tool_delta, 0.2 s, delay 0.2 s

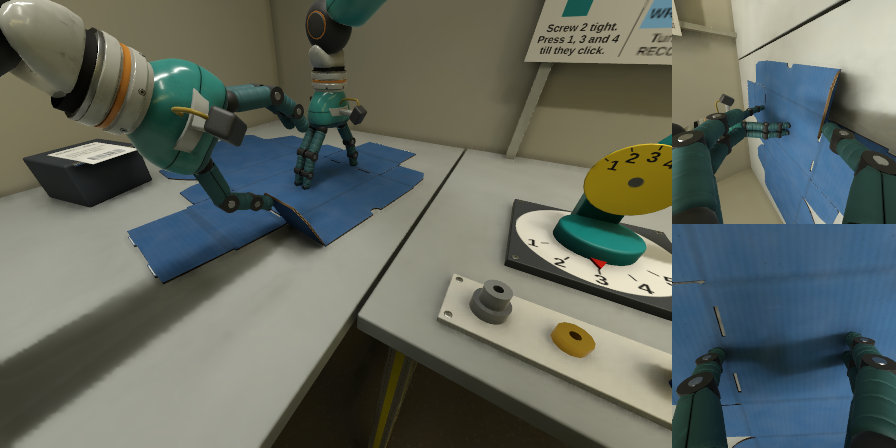R -12 207 501, 0 100 0, -69 0 -72, 126, tips 0 -75 146, 12 74 147, -12 74 147. L -72 115 299, 51 58 64, -37 82 -45, 86, tips 0 52 145, 12 -52 147, -12 -52 147. Base. Head -46 35. Camera 1043, 0 57 82, 100 0 0

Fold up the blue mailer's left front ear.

R505500515500502500491t500509503i500492503m500495501 L498504500500500500501t500501500i500500500m500500500
